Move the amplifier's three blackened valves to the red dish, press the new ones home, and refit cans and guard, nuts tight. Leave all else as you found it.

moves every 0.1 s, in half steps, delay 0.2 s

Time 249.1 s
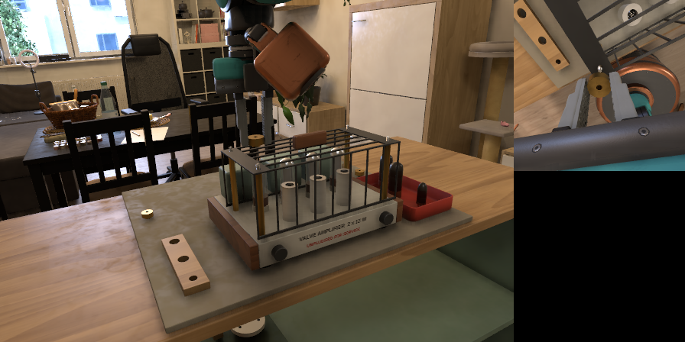C520 R501543389500600500599500517025

R500522498
R500516498
R500514498
R500512498
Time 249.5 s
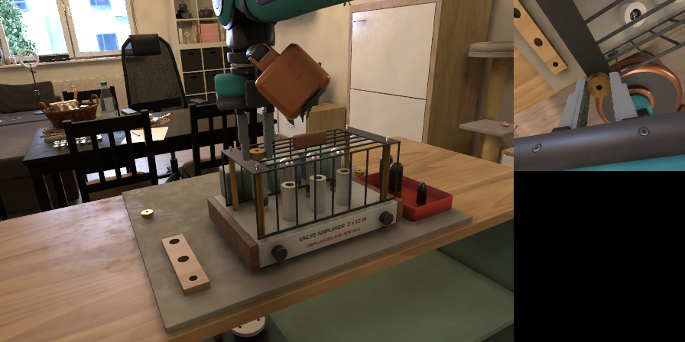C520 R501548389500600500599500517025

R500510498500508498500
R500506498500546498500
R500502498500592500500
R500500498500628500500
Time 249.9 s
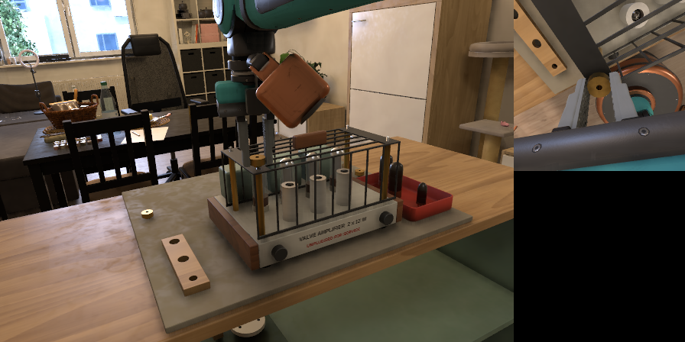C520 R501550389500600500599500515025

R500500498500644500500
R500500498500650500500
R499500498500652500500
R500500497500652500500
